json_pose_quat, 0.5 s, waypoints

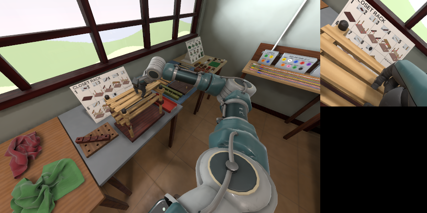R 559 -313 280, 6 1 -100, 99 11 7, 11, tips 16 31 124, 16 71 125, 7 44 65, -10 41 57, -21 40 52. Base. Camera 113 -61 670, 53 -48 -70, -67 -74 0
{"arm": {"position": [0.559, -0.313, 0.280], "rotation": [0.020, 0.665, 0.746, 0.026], "gripper": 0.011, "thumb": [0.016, 0.031, 0.124], "index": [0.016, 0.071, 0.125], "middle": [0.007, 0.044, 0.065], "ring": [-0.010, 0.041, 0.057], "little": [-0.021, 0.040, 0.052]}, "base": [0.000, 0.000, 0.000]}

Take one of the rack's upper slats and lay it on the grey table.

{"arm": {"position": [0.550, -0.266, 0.347], "rotation": [0.020, 0.665, 0.746, 0.025], "gripper": 0.000, "thumb": [0.016, 0.043, 0.120], "index": [0.017, 0.059, 0.122], "middle": [0.007, 0.045, 0.063], "ring": [-0.010, 0.043, 0.056], "little": [-0.021, 0.041, 0.051]}}
